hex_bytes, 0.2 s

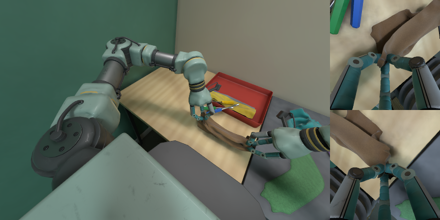R 334 416 166, -32 91 27, 70 42 -58, 0, tips 0 -9 146, 5 1 147, -9 4 148. L 175 415 299, 32 91 -27, 70 -42 -58, 3, tips 0 11 144, 9 -4 143, -7 -4 143. Base. Camera 481, 0 77 64, 100 0 0

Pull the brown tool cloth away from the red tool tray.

7898388697E47FA801D3B80080080080080080080080080078D7CA86880D7FE7FFF8E800800800800800800800800800800800800
